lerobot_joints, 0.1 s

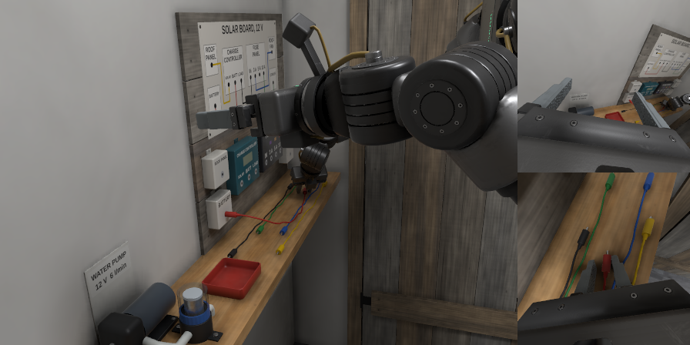R joints 44 30 -62 65 -43 -73 -37, 613 -411 18, 34 -57 -75, -86 -52 0, 29. L joints -15 50 52 136 -57 -2 -97, 448 430 447, 90 -41 -15, -41 -91 -1, 110. Torso joints 917. Base. Camera 210 959 553, 36 -88 -31, -93 -36 -6
{"right_j1.pos": 43.8, "right_j2.pos": 30.5, "right_j3.pos": -61.9, "right_j4.pos": 65.3, "right_j5.pos": -43.1, "right_j6.pos": -73.4, "right_j7.pos": -36.6, "right_grip.pos": 26, "left_j1.pos": -14.7, "left_j2.pos": 49.9, "left_j3.pos": 52.4, "left_j4.pos": 135.8, "left_j5.pos": -57.3, "left_j6.pos": -1.7, "left_j7.pos": -97.4, "left_grip.pos": 100, "t1.pos": 917.1, "forward.pos": 0.0, "left.pos": 0.0, "turn_left.pos": 0.0}

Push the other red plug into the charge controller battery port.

{"right_j1.pos": 43.7, "right_j2.pos": 30.5, "right_j3.pos": -61.8, "right_j4.pos": 65.6, "right_j5.pos": -43.2, "right_j6.pos": -73.6, "right_j7.pos": -36.5, "right_grip.pos": 0, "left_j1.pos": -14.8, "left_j2.pos": 49.9, "left_j3.pos": 52.5, "left_j4.pos": 135.8, "left_j5.pos": -57.3, "left_j6.pos": -1.6, "left_j7.pos": -97.4, "left_grip.pos": 100, "t1.pos": 917.1, "forward.pos": 0.1, "left.pos": 0.0, "turn_left.pos": 0.0}
